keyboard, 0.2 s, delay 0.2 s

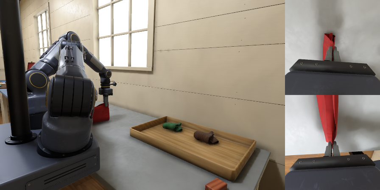R -422 280 1018, 0 100 1, 73 0 -69, 4. L -260 280 1187, 0 100 0, 73 0 -68, 4. Base. Camera 1208, 0 17 99, 100 -3 0

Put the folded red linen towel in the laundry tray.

R> d41 r24 s27 q7 x4 L> d18 r23 s13 q7 x4
